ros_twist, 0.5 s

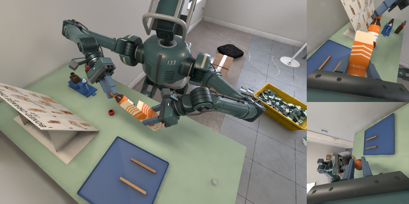R 465 -71 268, 51 72 -46, 22 -63 -74, 21. L 473 78 210, 24 -75 -62, -97 -20 -13, 44. Base. Camera 742 188 672, -59 -20 -78, -37 93 5

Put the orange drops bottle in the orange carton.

right_twist: {linear: {x: 0.031, y: 0.014, z: 0.095}, angular: {x: 0.00, y: 0.01, z: 0.00}}
right_gripper: {position: 0.013}
left_twist: {linear: {x: 0.000, y: 0.000, z: 0.000}, angular: {x: 0.02, y: 0.00, z: 0.00}}
left_gripper: {position: 0.042}
cmd_vel: {linear: {x: 0.000, y: 0.000}, angular: {z: 0.000}}
